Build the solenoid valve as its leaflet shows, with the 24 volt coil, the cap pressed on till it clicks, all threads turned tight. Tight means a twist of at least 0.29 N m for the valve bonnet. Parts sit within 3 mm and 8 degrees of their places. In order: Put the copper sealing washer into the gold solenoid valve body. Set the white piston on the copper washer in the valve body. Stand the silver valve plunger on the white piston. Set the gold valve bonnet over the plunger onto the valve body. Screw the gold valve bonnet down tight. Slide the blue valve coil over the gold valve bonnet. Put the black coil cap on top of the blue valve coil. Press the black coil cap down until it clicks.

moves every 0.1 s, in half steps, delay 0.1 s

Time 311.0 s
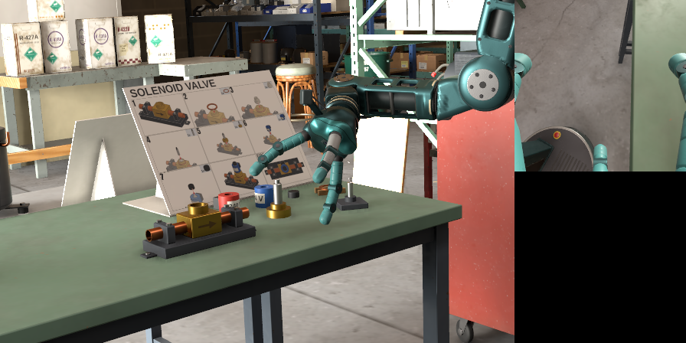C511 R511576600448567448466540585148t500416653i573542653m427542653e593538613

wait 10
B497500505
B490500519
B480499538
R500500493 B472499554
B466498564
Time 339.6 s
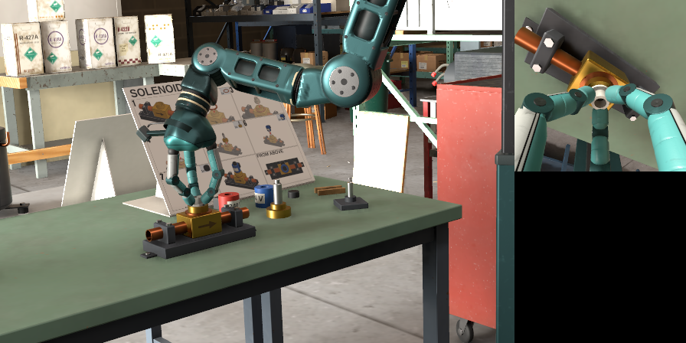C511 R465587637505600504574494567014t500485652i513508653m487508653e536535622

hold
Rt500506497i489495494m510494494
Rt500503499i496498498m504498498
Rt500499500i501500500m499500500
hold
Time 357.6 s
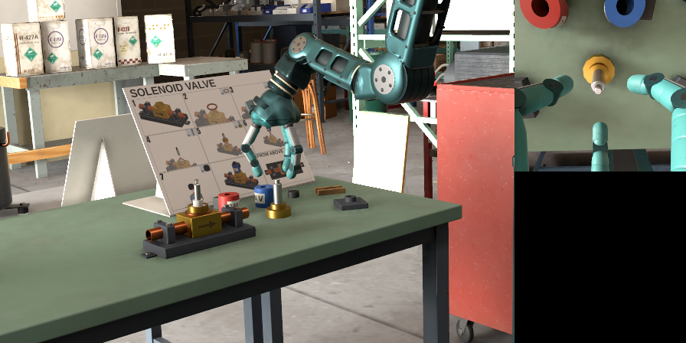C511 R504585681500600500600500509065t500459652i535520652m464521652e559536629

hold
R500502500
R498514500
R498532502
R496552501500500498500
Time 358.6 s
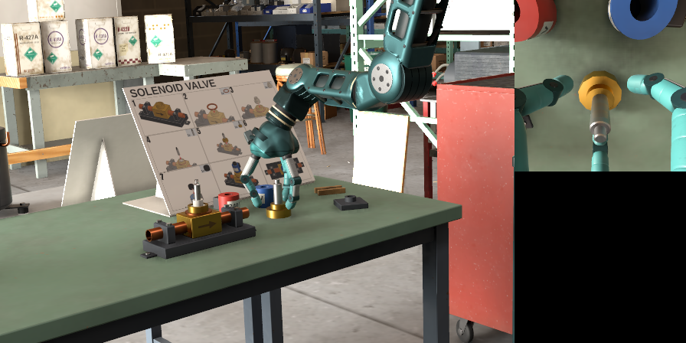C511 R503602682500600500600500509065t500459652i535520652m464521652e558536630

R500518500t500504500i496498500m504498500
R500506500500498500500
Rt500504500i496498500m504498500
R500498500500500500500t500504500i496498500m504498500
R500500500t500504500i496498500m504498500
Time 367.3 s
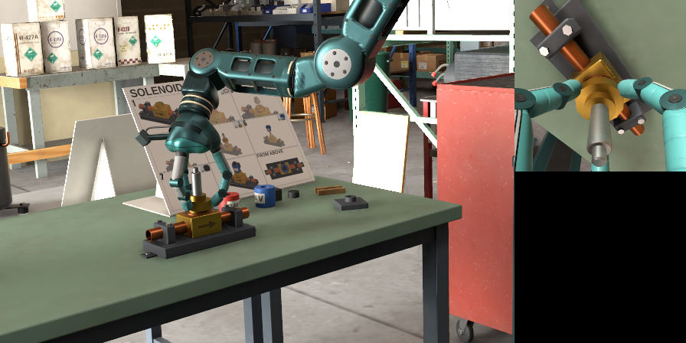C511 R465588637500600500550500587045t500469652i526515652m473516652e534528626

R500502500500554500500m521493492
R500502500500588500500m521493492
R500502500500604500500m521493492
R500502500500606500500m521493492
R500502500502608500500m521493492
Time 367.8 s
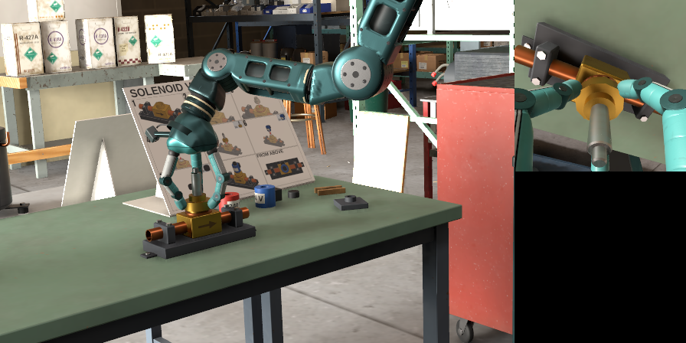C511 R465588637501600500586500551044t500469652i526515652m473516652e541532621

R498502498502592502500t500509497i489494496m513496496
R498502498502554502500t500501500i498499500m502499500
R498502500500520502500t500499500i501500500m499500500
R498502500500506500500t500498500i501500500m499501500
R498504500500490500500t500498500i501501500m499501500
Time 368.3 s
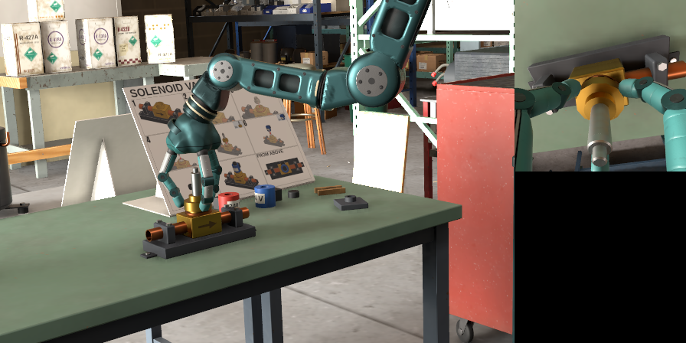C511 R465588637499600500600500491048t500468652i527516652m471517652e546535617

R498502500500452500500t500497500i502501500m498501500
R500500500500418500500t500498500
R500498500500402500500
R498498502500400500500
R498500502500402500500t500499500i502501500
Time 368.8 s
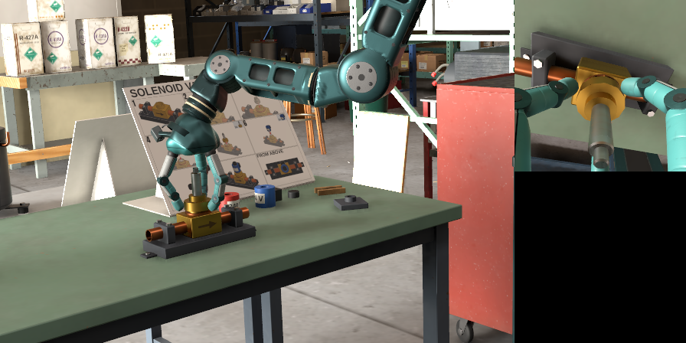C511 R465589637500600500589500545053t500465652i529517652m469518652e543533620

R498500502500402500500
R500500500500402500500t500499500i502501500m499500500
R498498500498400500500
R500500500498402500500
R498498502500402500500t500499500
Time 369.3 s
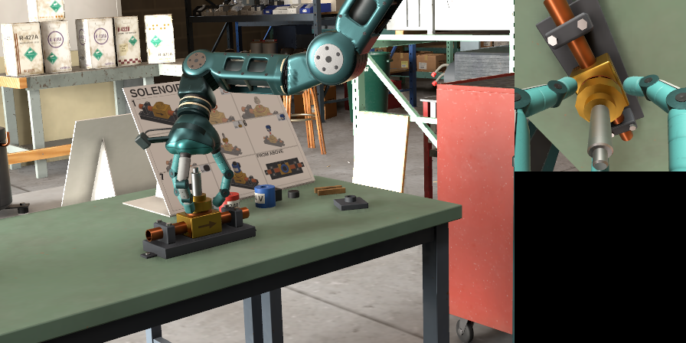C511 R465589637500600500522500597056t500464652i531518652m468518652e531526627

R500500500500402500500
R498498500500416500500t500504500i496498500m504498500
R500500500500450498500
R500500500500480498500i496498500m504497500
R500500500500494500500t500499500i496498500m504497500
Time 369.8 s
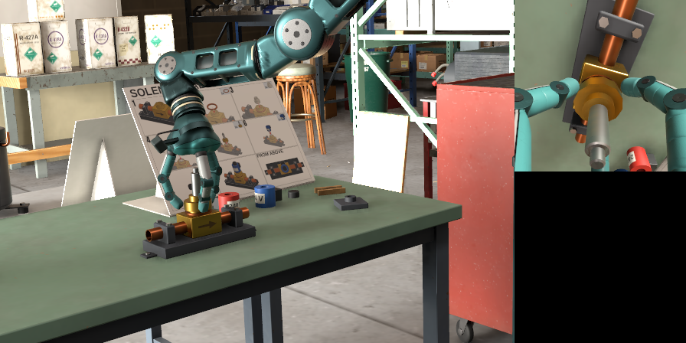C511 R465589637500600500458500591050t500466652i529516652m471517653e518515630

R500500500500512500500i496498500m501500500
R500500500500550500500i496498500
R500500500500582500500t500505499i495497498m507496498
R502500500500596500500t500511497i488493495m515491494
R502500498500600500500t500516495i481489491m522487491
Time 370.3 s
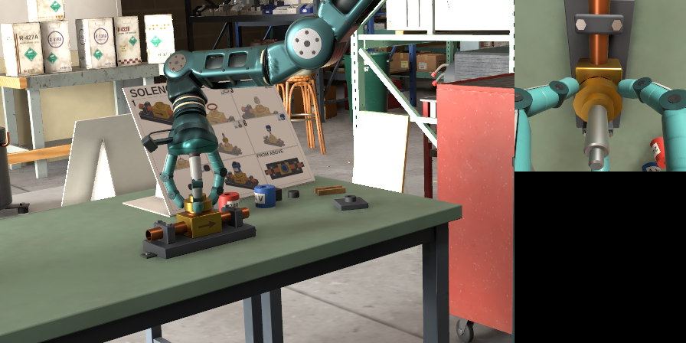C511 R465589637500600500485500599048t500465652i526515653m471517653e522519629

R502500498500600502500
R500500498500600502500m521488491
R500498498500598502500
R498498498500600502500
R498500498502600502500
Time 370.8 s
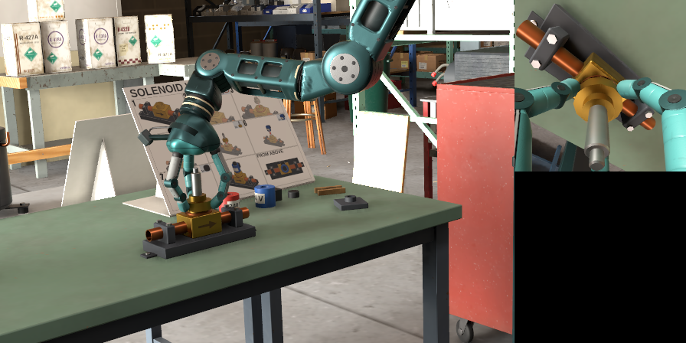C511 R465589637501600500573500568045t500467652i525514652m473516653e537530624

R498498498502598500500
R496498497502598500500
R496498497502586502500t500509497i489494495m513493495
R496498497502550502500t500501500i498499500m502499500
R494498497502520502500t500499500i501500500m499500500
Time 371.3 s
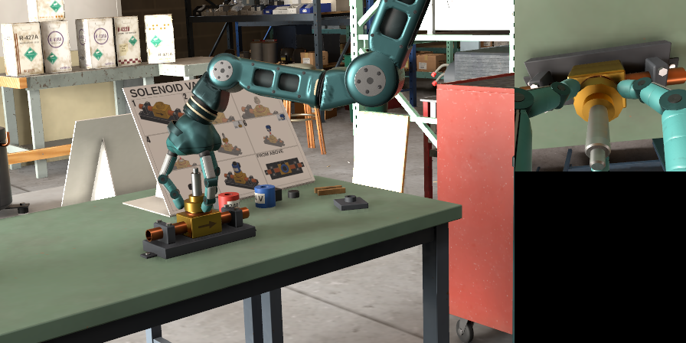C511 R466589637500600499600500495046t500467652i526515652m473516653e546535617

Rt500498500i501500500m499501500
R496500499502488500500t500498500i500500499m499501500
R498500502500452498500t500497500i500500499m498501500
R500500502500418498500t500499500i500500499
R500500502500402500500
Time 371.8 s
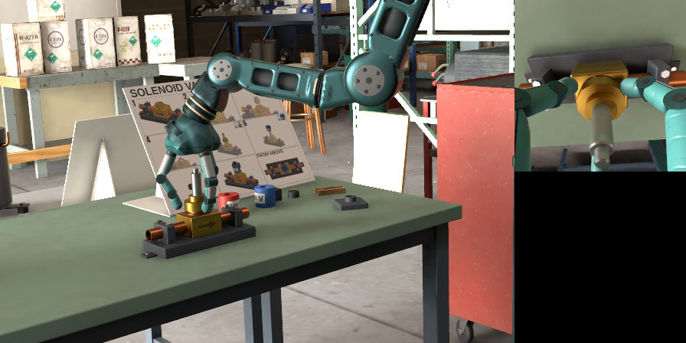C511 R465589637500600500599500512053t500464652i529517652m470517653e545534617

R500500502500400502500t500501500
R498500502500402502500
R498500500500402500500i502501500m499501499
R500500500500402500500t500499500i503502500
R500498500500400500500
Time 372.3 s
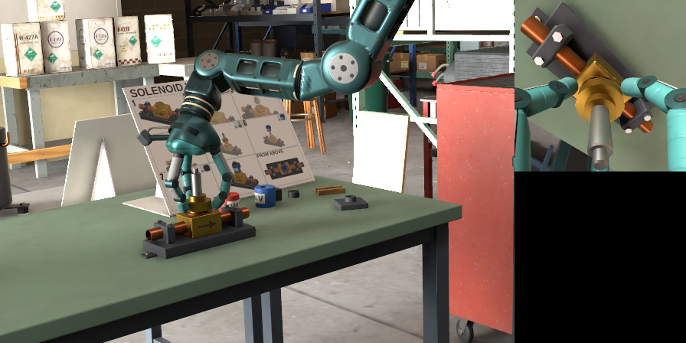C511 R465589637500600500555500584054t500465652i530517652m469518653e537529624

R500500502500402498500
R498498502500402498500
R498500500498402498500
R498498498498414500500t500504500i497498500m503498500
R500498498500450500500m504498500
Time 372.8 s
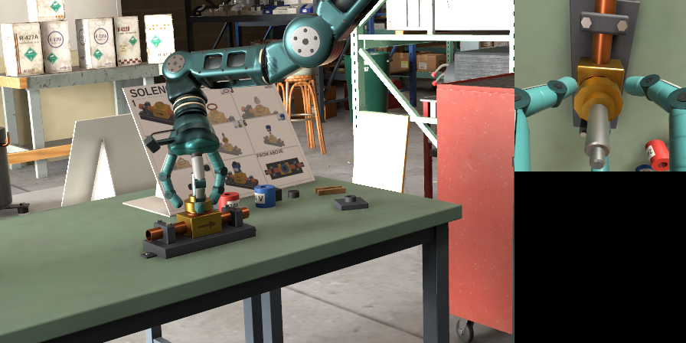C511 R465589637500600500479500598057t500464652i532518652m468518652e521518630

R500500500500482500500t500504500
R502500500500496500500t500499500i497498500m504498500
R500500502500512500500t500498500m499500500
R500502502500548500500i497498501
R500502500500582500500i497498501
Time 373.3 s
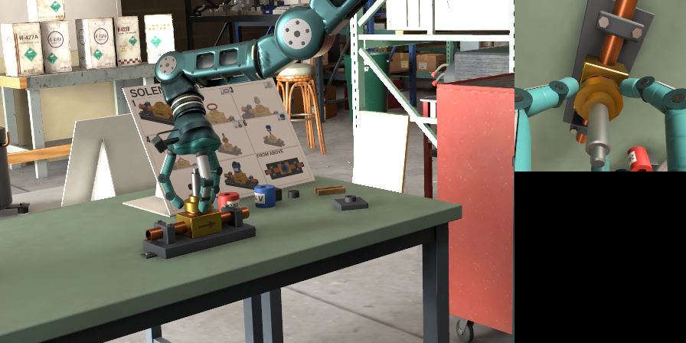C511 R465589637500600500463500593051t500465652i528516652m471517652e517514630

R502500498500598500500i496498500
R502498498500600500500i495497500
R502500500500598500500t500504499i494496498m506497499
R502502500500598500500t500510497i486492494m514492496
R502502498500598500500t500515495i480488490m520488492
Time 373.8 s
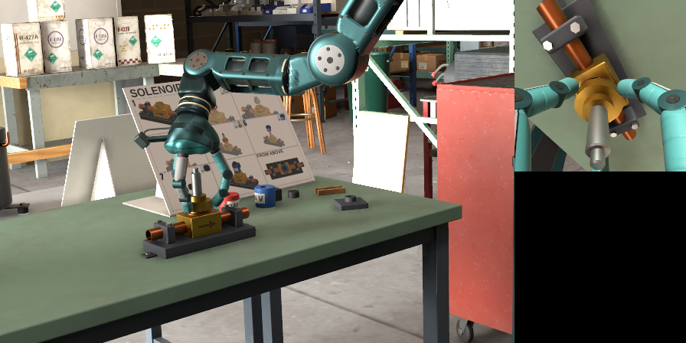C511 R465589637500600500538500593049t500466652i526515653m470517652e531526627

R503500496500600502500
R501500496500598502500
R501500496502598500500
R501500496502598500500
R499500496502584502500m520489492
